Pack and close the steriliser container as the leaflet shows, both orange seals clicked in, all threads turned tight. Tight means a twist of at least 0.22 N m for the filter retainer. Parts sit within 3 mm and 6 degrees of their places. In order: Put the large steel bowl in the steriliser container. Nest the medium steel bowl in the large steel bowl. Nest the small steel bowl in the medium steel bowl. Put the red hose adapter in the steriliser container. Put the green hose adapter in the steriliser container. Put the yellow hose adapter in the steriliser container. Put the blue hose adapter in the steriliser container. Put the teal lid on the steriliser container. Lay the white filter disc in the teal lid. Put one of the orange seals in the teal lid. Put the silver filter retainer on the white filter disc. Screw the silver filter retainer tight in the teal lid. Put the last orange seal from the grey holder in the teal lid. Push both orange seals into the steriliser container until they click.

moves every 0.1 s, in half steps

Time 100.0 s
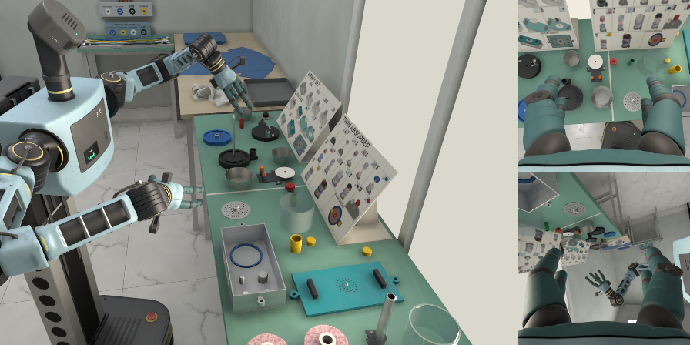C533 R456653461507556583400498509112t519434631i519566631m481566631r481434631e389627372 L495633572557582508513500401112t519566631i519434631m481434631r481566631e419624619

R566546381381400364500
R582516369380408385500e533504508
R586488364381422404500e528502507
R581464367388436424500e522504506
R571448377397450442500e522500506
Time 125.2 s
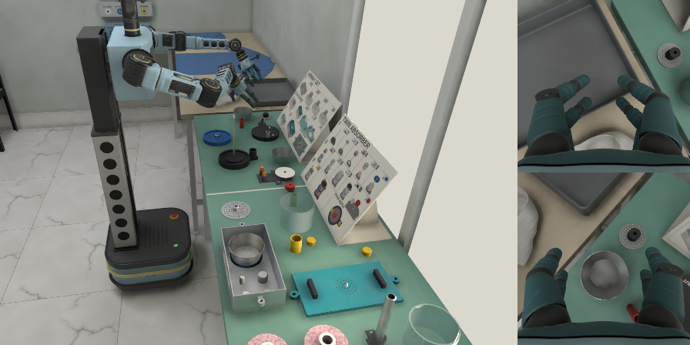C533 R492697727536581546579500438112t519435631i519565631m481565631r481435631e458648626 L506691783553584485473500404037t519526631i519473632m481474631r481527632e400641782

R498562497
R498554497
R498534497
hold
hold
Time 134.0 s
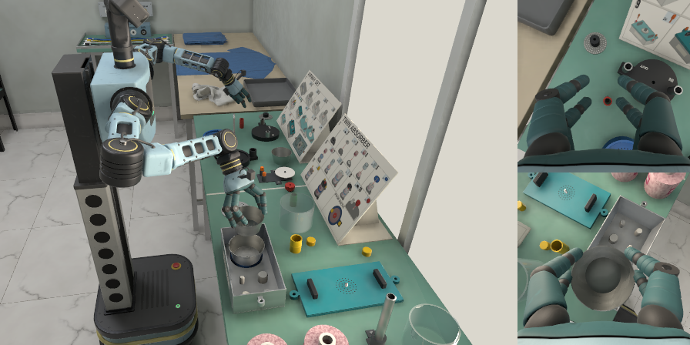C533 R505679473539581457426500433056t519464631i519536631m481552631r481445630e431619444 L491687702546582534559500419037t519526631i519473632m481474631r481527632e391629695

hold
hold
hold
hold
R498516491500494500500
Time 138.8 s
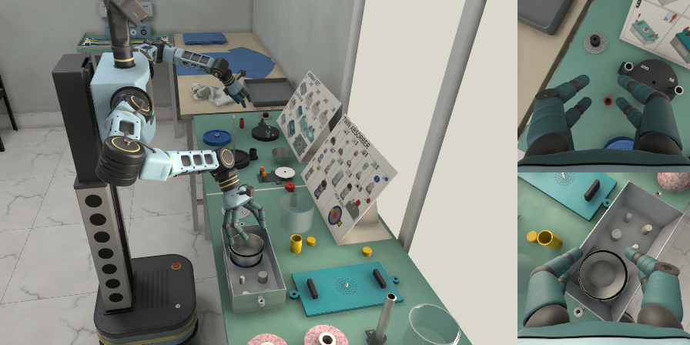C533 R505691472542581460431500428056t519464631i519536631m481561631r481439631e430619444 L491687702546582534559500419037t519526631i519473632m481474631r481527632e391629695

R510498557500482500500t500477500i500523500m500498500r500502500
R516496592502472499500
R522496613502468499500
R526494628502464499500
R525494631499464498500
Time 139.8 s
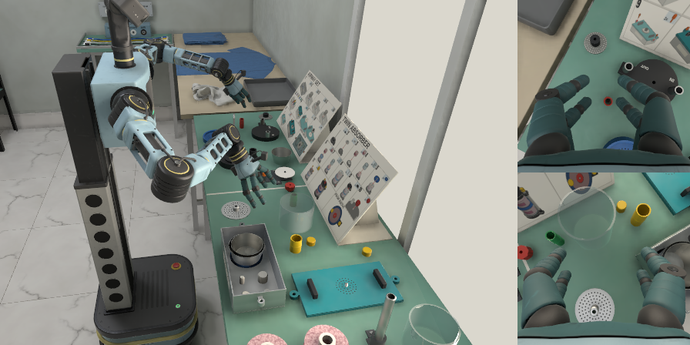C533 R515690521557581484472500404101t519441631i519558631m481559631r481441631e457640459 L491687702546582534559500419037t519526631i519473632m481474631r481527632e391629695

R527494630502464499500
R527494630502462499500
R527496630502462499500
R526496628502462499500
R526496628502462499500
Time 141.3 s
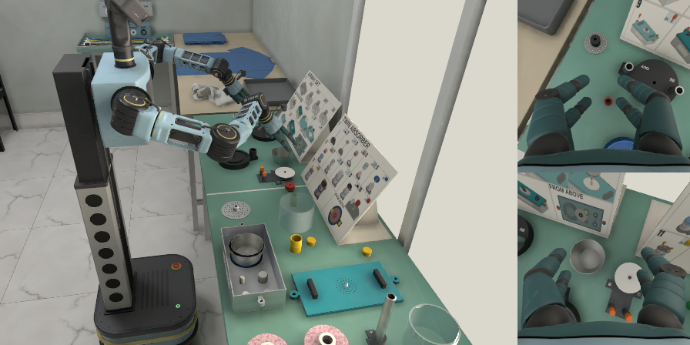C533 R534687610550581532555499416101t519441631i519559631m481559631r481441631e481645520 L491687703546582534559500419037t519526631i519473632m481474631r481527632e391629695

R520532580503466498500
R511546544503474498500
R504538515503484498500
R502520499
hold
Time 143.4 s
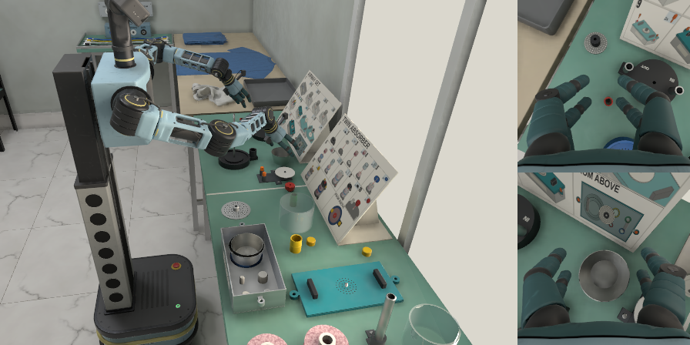C533 R537703622543580542569500428101t519441631i519559631m481559631r481441631e476649531 L491687703546582533559500419037t519526631i519473632m481474631r481527632e390629695

hold
hold
hold
R498498497t500508500i500492500m500492500r500507500
Rt500523499i500483501m500484501r500517501
Rt500521500i500483501m500484501r500517501
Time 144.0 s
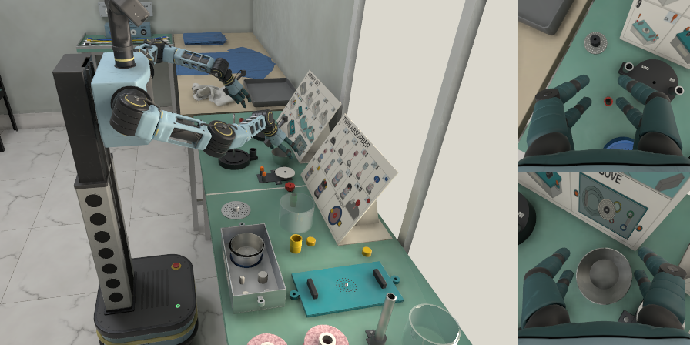C533 R537705622543580542569500428084t519451632i519552632m481552632r481447631e476650532 L491687703546582533559500419037t519526631i519473632m481474632r481527632e390629695

Ri500484500m500485500r500515500
Ri500490499m500484499r500516499
Rm500482499r500520499
Rr500520499
hold
Rr500519499
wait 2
R498480497
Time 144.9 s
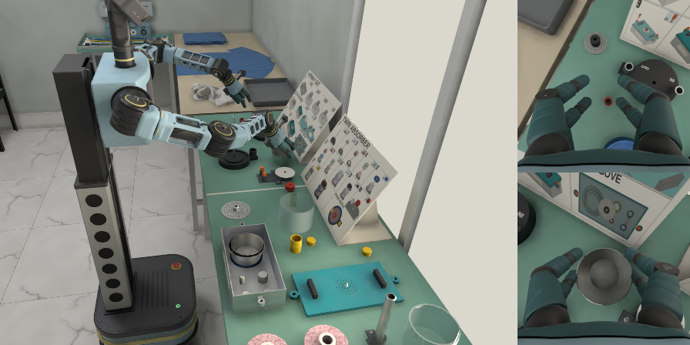C533 R537705622543580542569500428056t519464631i519536631m481548631r481454631e476650532 L491687703546582533559500419037t519526631i519473632m481474631r481527632e390629695

R498462497
R498444497500504500500
R496436495500508500500
R497440492500510500500
R497448492500512500500
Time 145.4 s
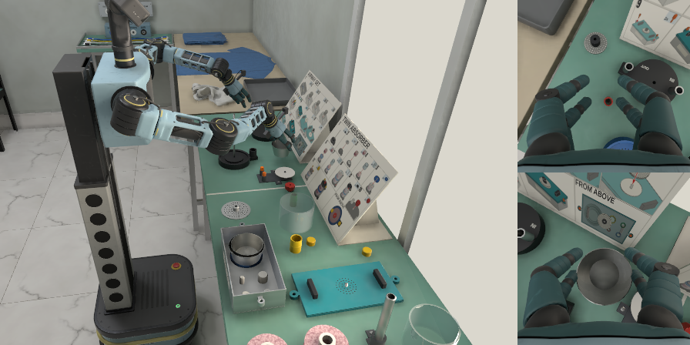C533 R537696621545580540567500426056t519464631i519536631m481548631r481454631e478646530 L491687703546582533559500419037t519526631i519473632m481474632r481527632e390629695

R498468494
hold
hold
hold
R490496470500508500500
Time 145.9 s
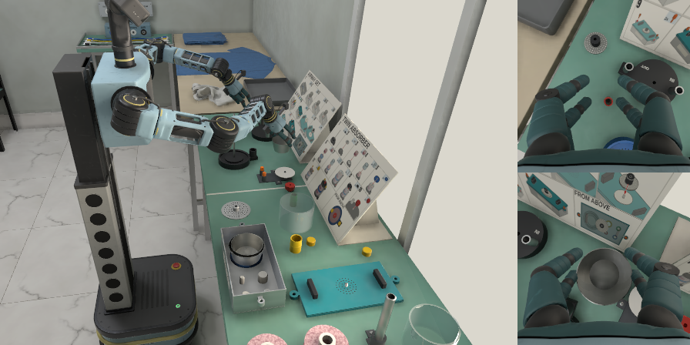C533 R537691621546580538564500423056t519464631i519536631m481548631r481454631e479644529 L491687703546582533559500419037t519526631i519473632m481474631r481527632e390629695

R483492440500516500500
R477490405500526500500
R474488382500532500500e504518402
R470488370500536500500
R470488365500538500500
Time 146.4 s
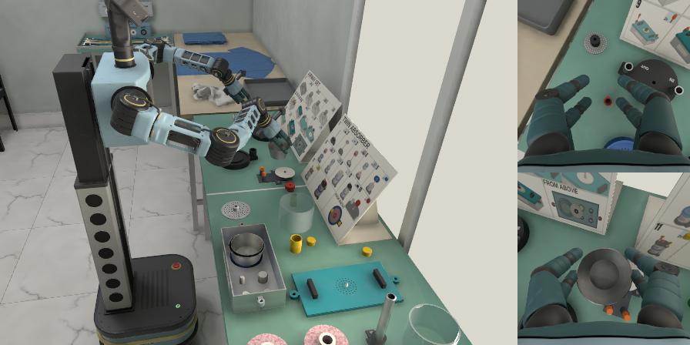C533 R532689601553580530548500413056t519464631i519536631m481548631r481454631e480647511 L491687702546582533559500419037t519526631i519473632m481474631r481527632e390628695

R470488365498538501500
R470488365498538501500
R470488365498538501500
R470488365498538501500
R470488365498538501500
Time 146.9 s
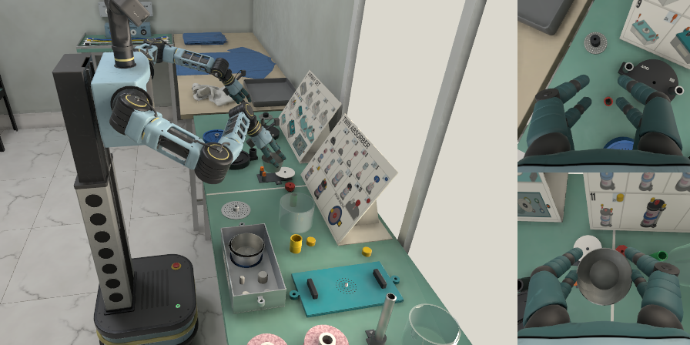C533 R526686572559579514522501402056t519464631i519536631m481548631r481454631e476647489 L491687703546582533559500419037t519526631i519473632m481474632r481527632e390628695

R470488365498540501500
R470488365498540501500
R470488365498538501500
R470488365498538501500
R470488365498538501500
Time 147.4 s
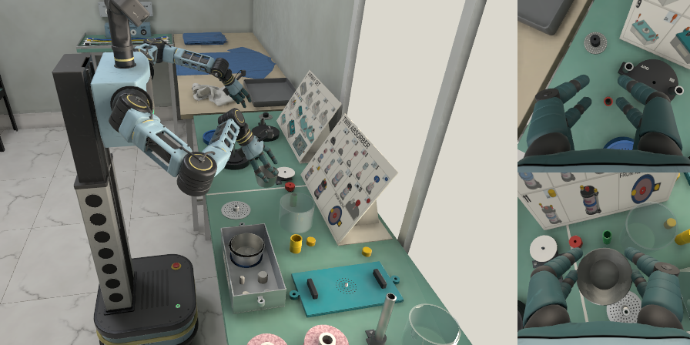C533 R520684542560580497494501400056t519464631i519536631m481548631r481454631e467644470 L491687703546582533559500419037t519526631i519473632m481474631r481527632e391629695

R470488365498540501500
R470488365498540501500
R470488365498540501500
R471488364498538501500
R470488365498538501500
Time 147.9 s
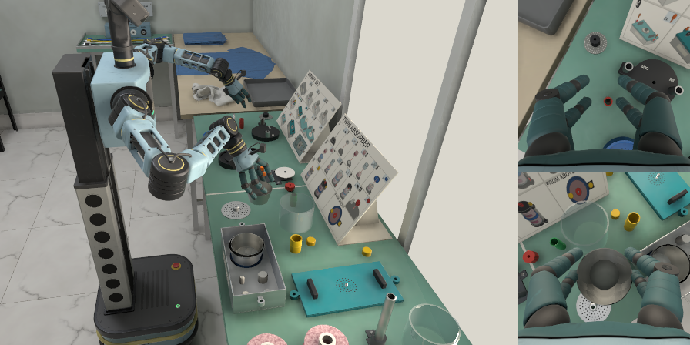C533 R513681513556580479465501406056t519464631i519536631m481548631r481454631e452635454 L491687702546582533559500419037t519526631i519473632m481474632r481527632e391629695

R470486365498538501500
R470486365498538501500
R471488367500538500500
R472496372500540500500
R474506382500540500500
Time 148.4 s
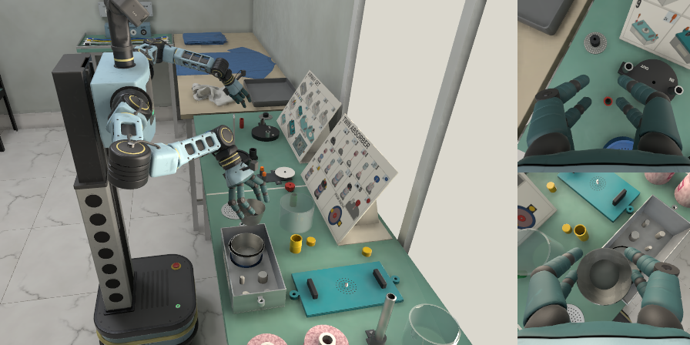C533 R507679483548580464440501420056t519464631i519536631m481548631r481454631e433620445 L491687702546582533559500419037t519526631i519473632m481474632r481527632e391629695

R481528414498536501500
R487542450498528501500
R494536479
R496518495499508498500
R497504500
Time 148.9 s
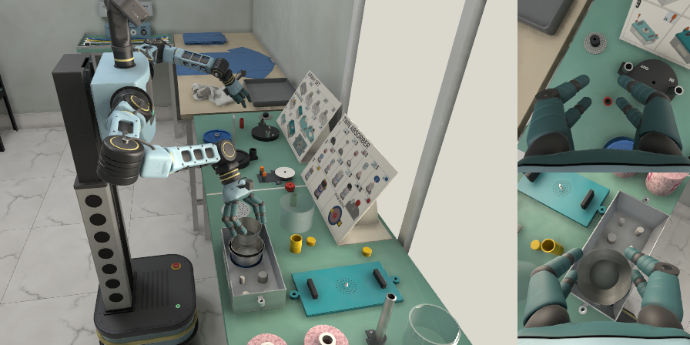C533 R504686471540580456426500433056t519464631i519536631m481548631r481454631e430618444 L491687702546582534559500419037t519526631i519473632m481474632r481527632e391629695

hold
hold
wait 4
R498498501
hold
hold
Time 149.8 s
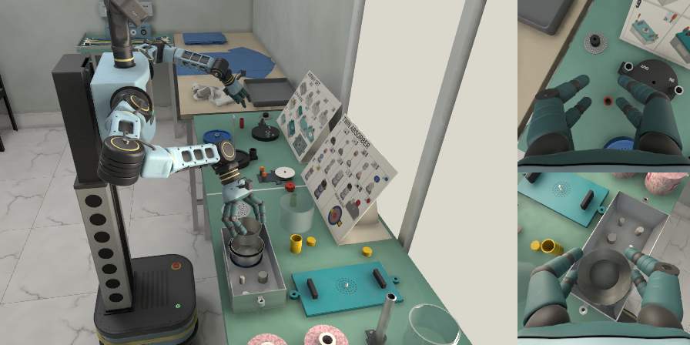C533 R504686471540580455425500433056t519464631i519536631m481548631r481454631e431619444 L491687702546582534559500419037t519526631i519473632m481474631r481527632e391629695

hold
R498524504
R499548508
R500566507
R498568504
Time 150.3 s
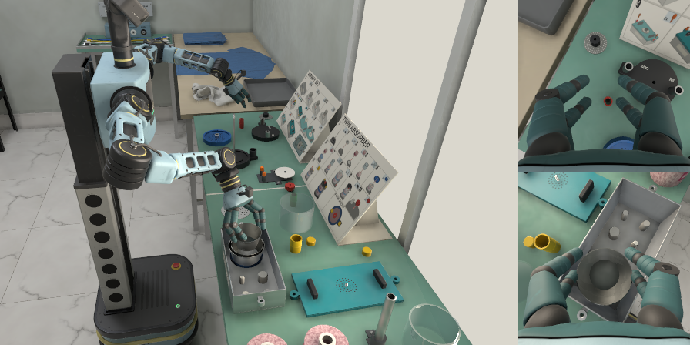C533 R505694472540580455425500433056t519464631i519536631m481548631r481454631e433622445 L491687702546582534559500419037t519526631i519473632m481474632r481527632e391629695

R497556500
R496540501
R497520500
R497508500
hold
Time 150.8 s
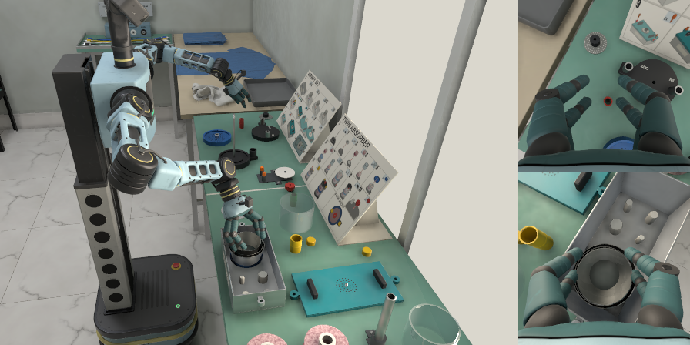C533 R505701472540580455425500433056t519464631i519536631m481548631r481454631e436625445 L491687702546582534559500419037t519526631i519473632m481474631r481527632e391629695

hold
Rm500509500r500491500
Rm500512500r500487500
Rm500513499r500485499
Rm500508499r500490499
Rm500500499r500499500
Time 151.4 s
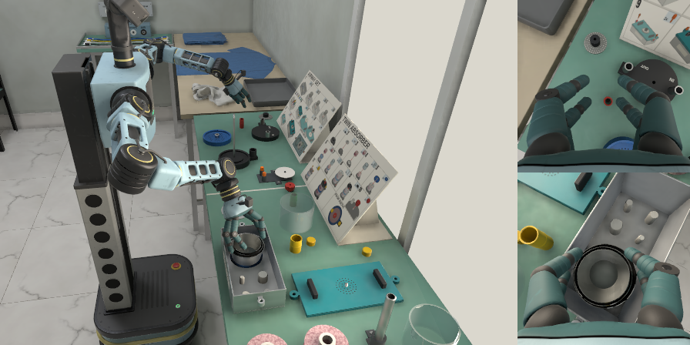C533 R505701472540580455425500433056t519464631i519536631m481558631r481441631e436625445 L491687702546582534559500419037t519526631i519473632m481474631r481527632e391629695

Rm500497500r500503500
Rm500496500r500504500
Rr500503500
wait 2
R497480500
R497458500
R498446501
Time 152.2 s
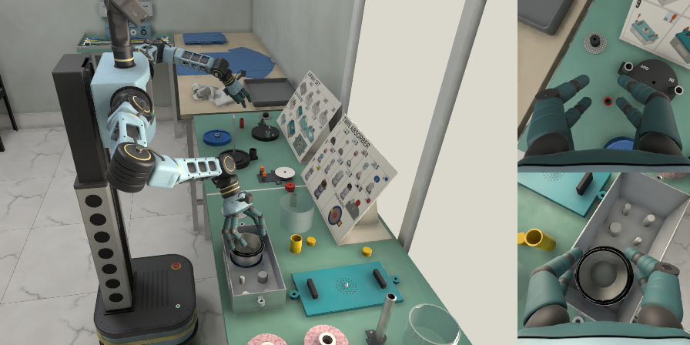C533 R504697473541580455426500433056t519464631i519536631m481556631r481444631e435624445 L491687702546582534559500419037t519526631i519473632m481474631r481527632e391629695

R498448501
R500464500
R499482498
hold
hold
hold
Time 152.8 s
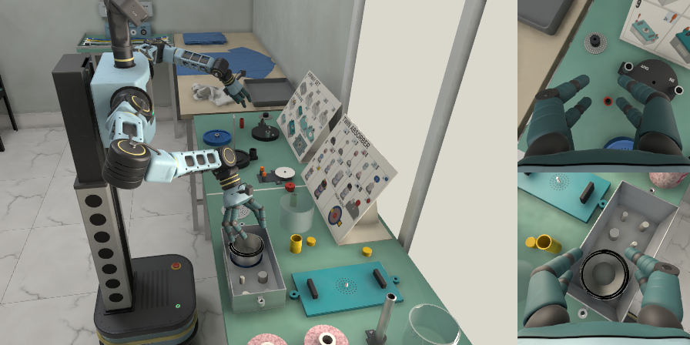C533 R505691473540580455425500433056t519464631i519536631m481556631r481444631e433621445 L491687702546582534559500419037t519526631i519473632m481474631r481527632e391629695

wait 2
R504498512500490503500t500505500i500495500m500488500r500512500 L499514496
R511498524500480503500 L501530492
R519496538500468503500t500505500i500495500m500488500r500512500 L502540489
R525496546500460503500t500504500i500496500m500488500r500511500 L502538489
R525496551500454503500i500497500m500488500r500512500 L500526493
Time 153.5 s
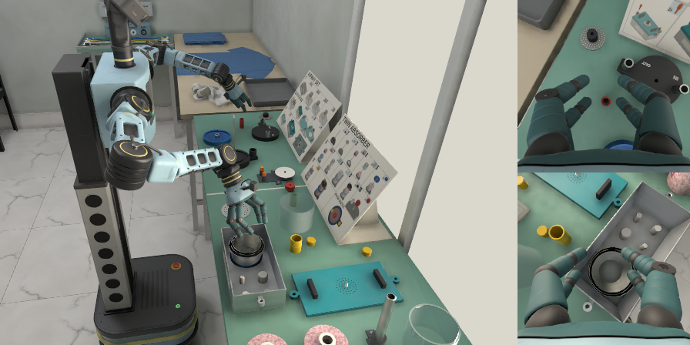C533 R508691478546580462437498422045t519470631i519531631m481542631r481458631e434622445 L492693701546582534559500419037t519526631i519473632m481474632r481527632e392631695

R525496554500454503500m500488500r500512500
R525496554500454503500t500502500i500498500m500499500r500501500
R527496552500454503500t500511497i500483496m500485498r500514498
R527496552500454503500t500500499i500499500m500495500r500505500
R527494552500454503500t500498500i500502500m500499500r500502500
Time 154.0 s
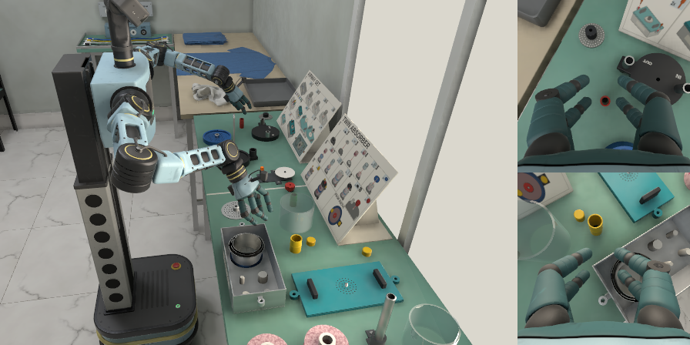C533 R513690490553581477465496406028t519477630i519522630m481529631r481470631e437625446 L492695700546582534559500419037t519526631i519473632m481474631r481527632e393632695

R528494554500454503500t500494501i500507501m500501500r500499500
R528496554500452503500
R527496552500454503500
R527496552500454503500
R527496552500454503500i500501500
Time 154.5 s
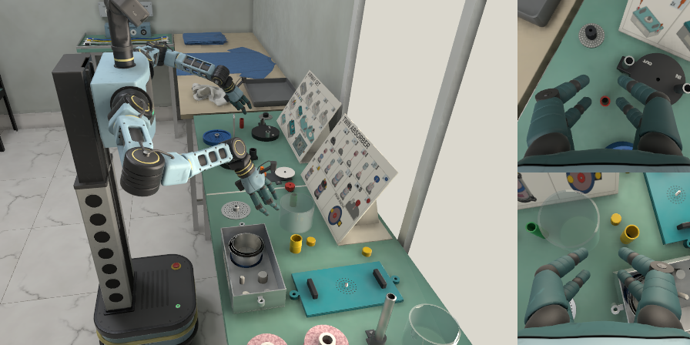C533 R521689503556583498504495400040t519471631i519528631m481529631r481471631e441628448 L492695700546582534559500419037t519526631i519473632m481474631r481527632e393631695

R528496554500454503500
R529494553500454503500e531512515
R529494553500454503500
R528494551500454503500
R527496552501454504500
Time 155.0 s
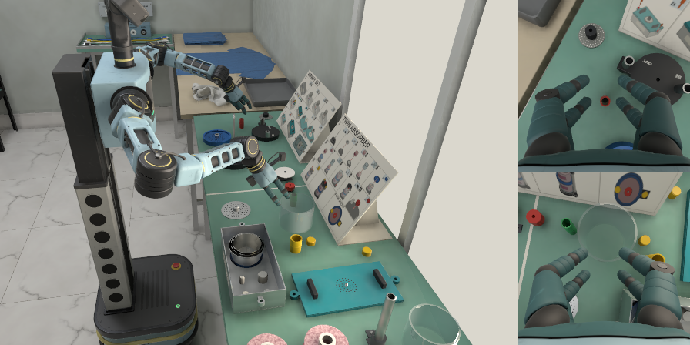C533 R527689516550585516538495408041t519471631i519528631m481529631r481471631e448631451 L492695700546582534559500419037t519526631i519473632m481474631r481527632e393631695

R528494554500454503500
R529494553500454503500
R529494553500454503500
R528496551500454503500
R528496554500454503500
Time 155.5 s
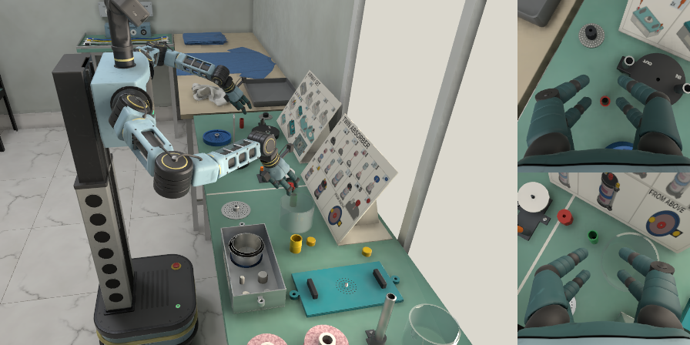C533 R534688528539586532568496427041t519471631i519528631m481529631r481471631e457636458 L492695700546582534559500419037t519526631i519473632m481474631r481527632e393631695

R528496554500454503500
R528496554500454503500
R528496551500454503500
R526502548500454503500
R524508542500454503500
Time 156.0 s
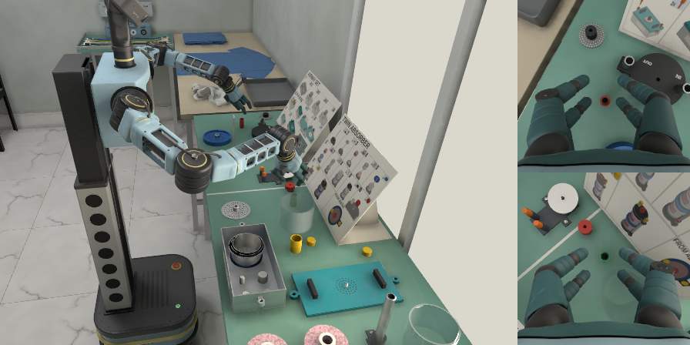C533 R540688540523588542590498456041t519471631i519528631m481529631r481471631e467639469 L492695700546582534559500419037t519526631i519473632m481474631r481527632e393631695

R518520534500454503500
R512530523500456503500
R507534512498462501500
R502530506498470501500
R500520500500482500500
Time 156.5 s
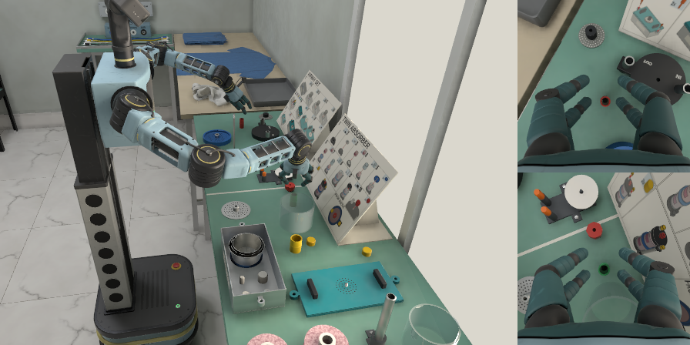C533 R543694546506588547599500486041t519471631i519528631m481529631r481471631e474642480 L492695701546582534559500419037t519526631i519473632m481474632r481527632e392631695

hold
R499502498
hold
hold
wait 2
R497524500 L502524496
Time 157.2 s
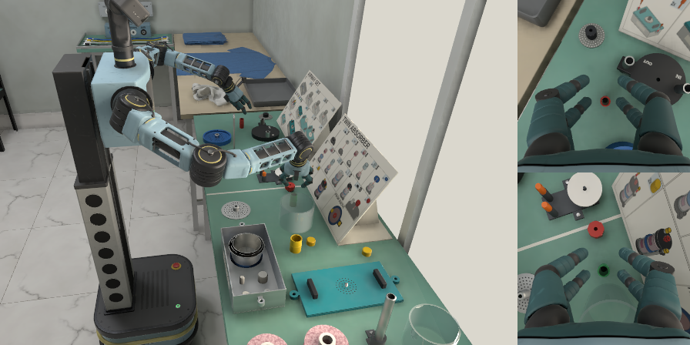C533 R543695546505588547599500489041t519471631i519528631m481529631r481471631e474643481 L492695701546582534559500419037t519526631i519473632m481474631r481527632e392631695

R496548501 L505548494
R496560501 L505560494
R497552500 L500554497
R499534498 L498534497
hold
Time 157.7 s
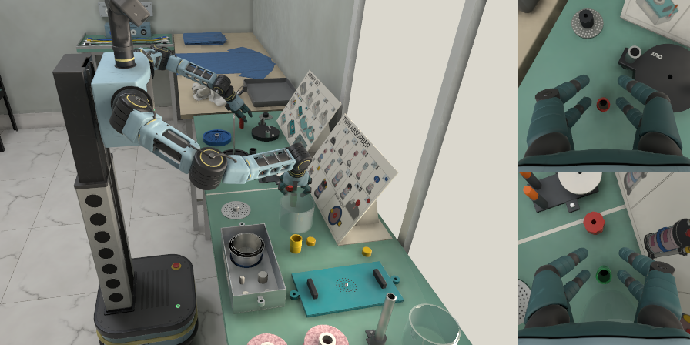C533 R543705546505588547599501489041t519471631i519528631m481529631r481471631e474647483 L493705700546582534559500419037t519526631i519473632m481474631r481527632e395636694

hold
R496498498
hold
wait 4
L497496500
hold
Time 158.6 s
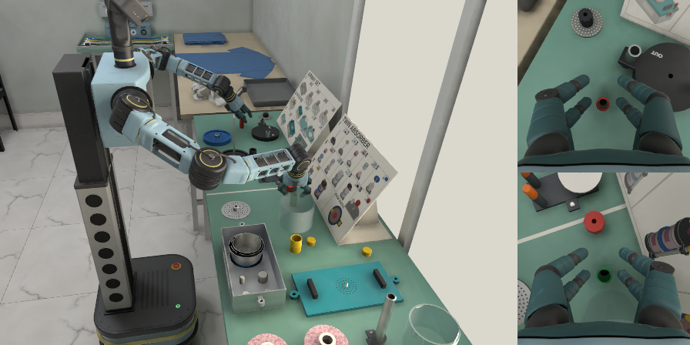C533 R543706546505588547599500489041t519471631i519528631m481529631r481471631e474647483 L492706700546582533559500419037t519526631i519473632m481474632r481527632e395636694

hold
hold
Lt500495500i500506500m500508500r500493500
Lm500520497r500480497
Lm500520497r500480497
Lm500516497r500483497
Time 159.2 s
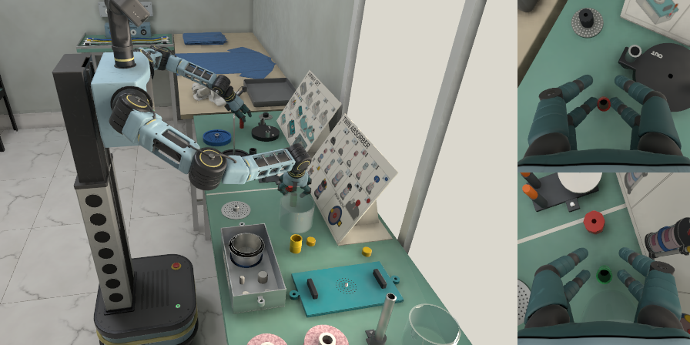C533 R543706546505588547599500489041t519471631i519528631m481529631r481471631e474647483 L492705700546582534559500419028t519522631i519478632m481484631r481516631e395636694

Lm500521494r500479494
Lm500521493r500479493
Lm500521492r500479492
hold
hold
Rt500507500i500493500m500484500r500516500
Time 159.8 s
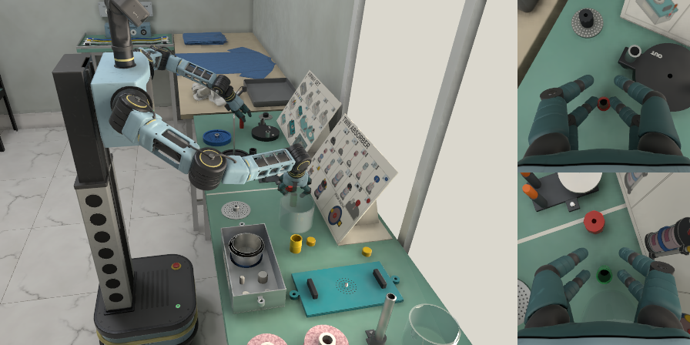C533 R543706546505588547599500489041t519471631i519528631m481529631r481471631e474647483 L492705700546582533559500419026t519521631i519479632m481485633r481515633e395636694

Rm500483500r500517500
Rt500506500m500483499r500517499
Rm500482497r500518497
Rm500480495r500520495
Rm500480494
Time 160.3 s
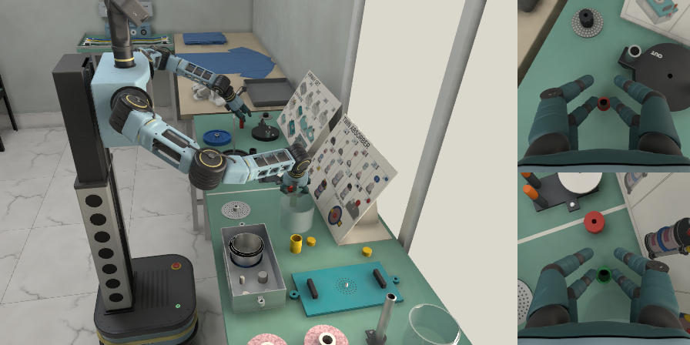C533 R543706546505588547599500489026t519479631i519521631m481518633r481482633e474647483 L492705700546582533559500419026t519521631i519479632m481485633r481515633e395636694

hold
hold
Rr500520493
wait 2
R499478498 L499476498
R499456498 L500448497
R499446498500510500500 L503418490502506499500
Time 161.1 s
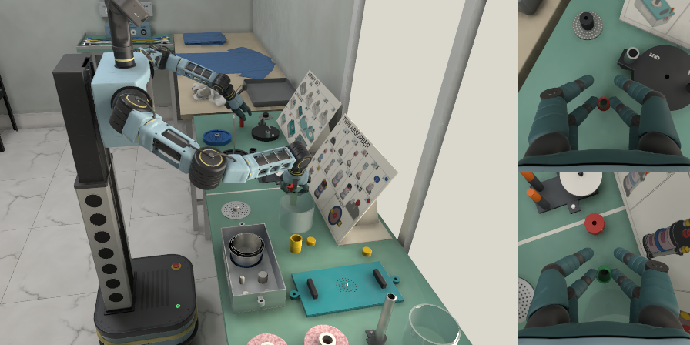C533 R543703546505588547599500489026t519479631i519521631m481518634r481483634e474646482 L493702700546582533559500419026t519521631i519479632m481485633r481515633e394635695

R495452496500520500500 L508408477502510499500
R495460496500532500500 L523422443500514500500
R493466498500538500500 L538448410500514500500
R496468498500542500500 L548468387500514500500
R495470496500542500500 L553476381500516500500
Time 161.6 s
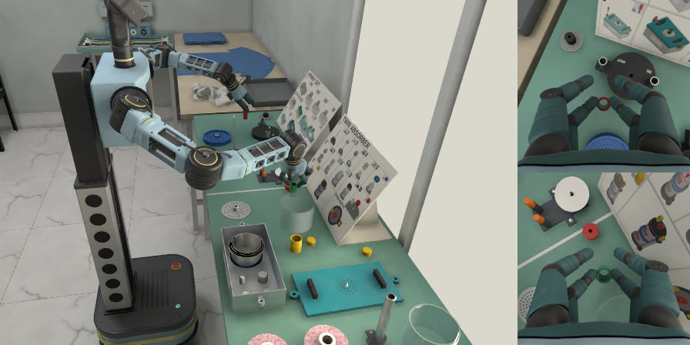C533 R543694546516588544594500467026t519479631i519521631m481518634r481483634e472642476 L498687686549582529551500414026t519521631i519479632m481485633r481515633e399635694

R495470496500542500500 L552476379500516500500
R493468498502542499500 L551476377500516500500
R495468496502542499500 L547476375500516500500e585530467
R494468499501542502500 L544478375500516500500e587526460
R496470498501542502500 L538480374500516500500e585520457
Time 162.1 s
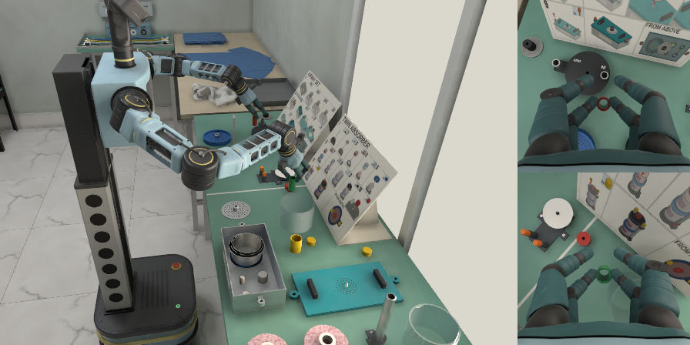C533 R542687545529588537579500438026t519479631i519521631m481518634r481483634e470640472 L510682659552582523540500409026t519521631i519479632m481485633r481515633e417643688

R494470499500544500500 L534482372500516500500
R494468499500544500500 L528484370499516498500
R494468499500542500500 L521484367499516498500
R494468499500542500500 L512488369499516498500
R494470499500542500500 L506490368500516500500
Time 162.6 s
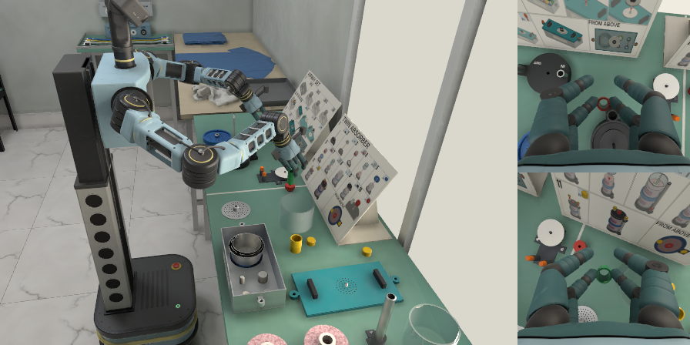C533 R542680544539588526554500416026t519479631i519521631m481518634r481483634e470638472 L516679630555582517529500404026t519521631i519479632m481485633r481515633e434646675

R494470499500544500500 L499492368500516500500
R494470499500542500500 L495494366499516498500
R494468499500542500500 L489496368499516498500
R496468501500540500500e518486524 L485496369499516498500
R496474501498536501500e516488521 L479498368500516500500
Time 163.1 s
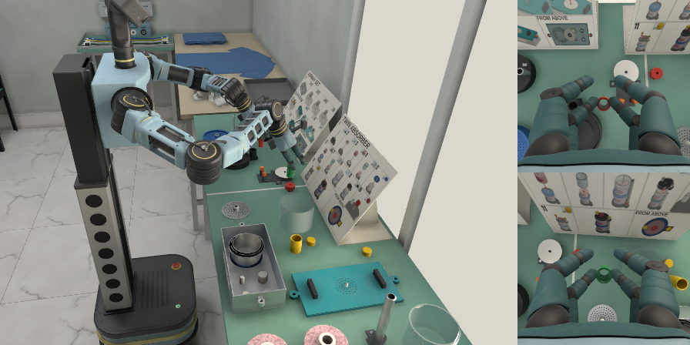C533 R541674544545588512524501403026t519479631i519521631m481518634r481483634e473636475 L516678600557582511518501402026t519521631i519479632m481485633r481515633e447648659

R497480500498528501500e513488518 L479500368500516500500e543488421
R496488501 L479500368498516501500e541482417
R497494500499506498500 L480498373497516500500
L482498392497514500500
L483498418499512498500e517488442
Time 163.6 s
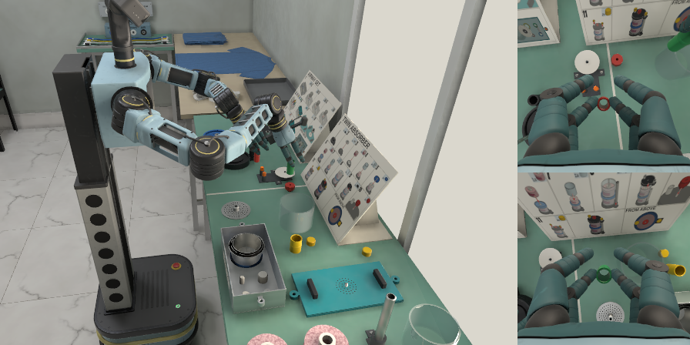C533 R541671543547588506512500401026t519479631i519521631m481518634r481483634e474634477 L512678571557582504506500400026t519521631i519479632m481485633r481515633e455645641

R497498502500500500500 L490498453e511488467
hold
hold
hold
hold
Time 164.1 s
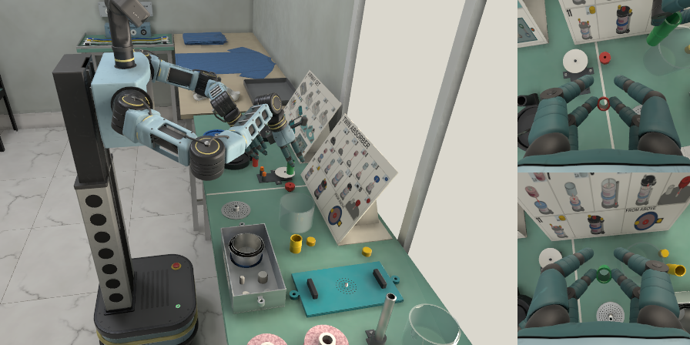C533 R541671544546588506512500401026t519479631i519521631m481518634r481483634e475634477 L511678565558582502503500400026t519521631i519479632m481485633r481515633e457644637

L497498500
hold
hold
R497498502
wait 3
B500499500
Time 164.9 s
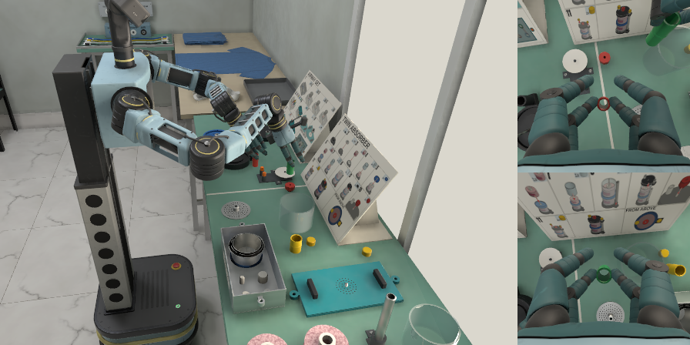C533 R541671544546588506512500401026t519479631i519521631m481518634r481483634e474634477 L511678565558582502503500400026t519521631i519479632m481485633r481515633e457644636

B498493500
B496486500
B494477501
B492470501
B490463501
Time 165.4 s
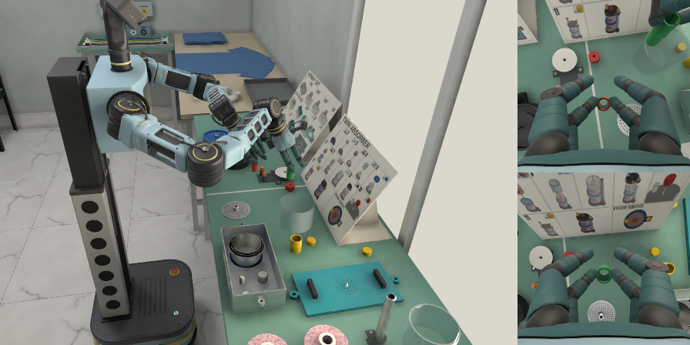C533 R540671533546588506512500401026t519479631i519521631m481518634r481483634e474634468 L510678554558582502503500400026t519521631i519479632m481485633r481515633e456644627

B488457500
B487451500
B486447501
B484443501
R497500500 B483439501
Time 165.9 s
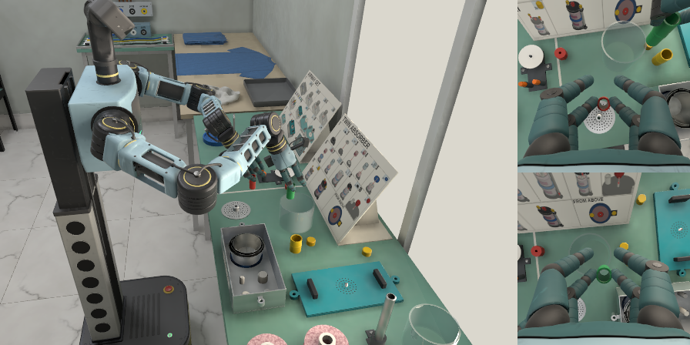C533 R539671504546588506512500401026t519479631i519521631m481518634r481483634e473634440 L509678526558582502504500400026t519521631i519479632m481485633r481515633e454644600

B483437501
B483436501
L498500501 B483435501
B483435501
B483437501
